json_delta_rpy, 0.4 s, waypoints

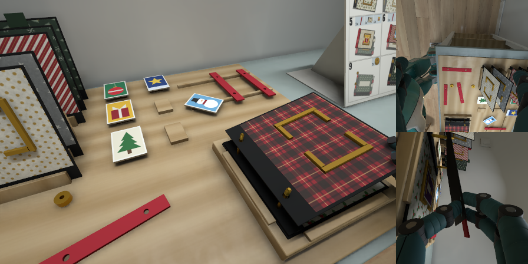R 227 -292 86, 72 69 9, -17 5 98, 0, tips 0 -7 144, 12 6 146, -12 6 146. L 289 342 354, 1 0 -100, 100 0 1, 126, tips 0 75 145, 12 -74 147, -12 -74 147. Base. Head -22 42. Camera 186 -31 245, 69 -28 -67, -37 -93 0

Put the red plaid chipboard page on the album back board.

{"right": {"position": {"x": -1.1, "y": 2.6, "z": -2.0}, "rotation": {"roll": -5.0, "pitch": 0.0, "yaw": 0.0}, "thumb": {"thumb_x": 0.0, "thumb_y": 16.0, "thumb_z": -8.0}, "index": {"index_x": 0.0, "index_y": -15.0, "index_z": -7.0}, "middle": {"middle_x": 0.0, "middle_y": -17.0, "middle_z": -9.0}}, "left": {"position": {"x": 0.4, "y": -0.2, "z": 0.0}, "rotation": {"roll": 0.1, "pitch": -0.1, "yaw": 0.0}}, "base": {"forward": -0.2, "left": 0.2, "turn_left": 0.0}, "head": {"pan": 0.1, "tilt": -0.1}}
